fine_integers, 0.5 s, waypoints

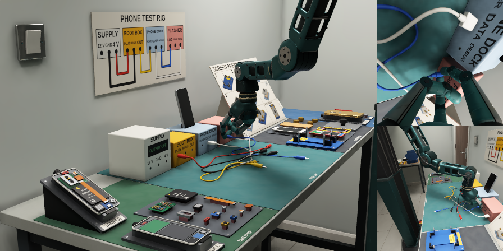R 505 -186 39, 57 -7 -82, 81 -10 57, 19, tips 0 29 106, 8 5 153, -13 8 155. Base. Camera -382 1264 454, 57 -79 -22, -81 -59 -1
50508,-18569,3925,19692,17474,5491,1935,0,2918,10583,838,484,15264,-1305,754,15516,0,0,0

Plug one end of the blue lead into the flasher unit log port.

50924,-18624,4024,19629,17452,5590,475,0,2917,10581,-458,-241,14502,391,-202,14563,11,0,6
